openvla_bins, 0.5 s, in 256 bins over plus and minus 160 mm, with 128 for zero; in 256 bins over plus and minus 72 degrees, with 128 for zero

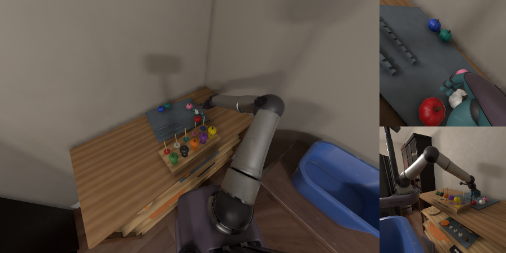R 64 -81 969, 0 64 77, -71 -54 45, 73, tips 15 3 124, 24 90 126, 6 90 125, -10 40 66, -21 39 59. Base. Head -8 50. Camera 760, 0 -64 -77

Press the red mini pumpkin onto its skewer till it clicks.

126 137 139 128 128 128 192 128 128 128 128 128 128 128 128 128 128 128 128 128 128 128 128 128 128 128 128
